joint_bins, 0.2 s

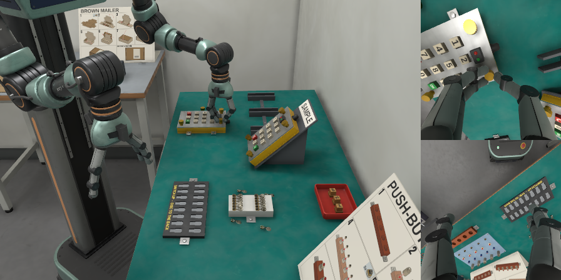R joints 14 -7 100 -7 -114 -91, 477 -203 202, 0 0 -100, 0 100 0, 126, tips 0 -75 146, 12 74 147, -12 74 147. L joints -11 19 98 19 -86 -165, 354 339 52, 0 0 -100, 98 22 0, 8, tips 0 13 146, 12 -12 146, -12 -12 147. Torso joints 889. Base. Camera 1031 -570 679, -53 66 -54, 79 61 -4

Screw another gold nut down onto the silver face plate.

128 128 128 128 128 128 255 128 128 128 128 128 128 128 128 128 127 128 130 127 129 128 0 128 129 129 128 128 128 128 128 128 128 128 128 128
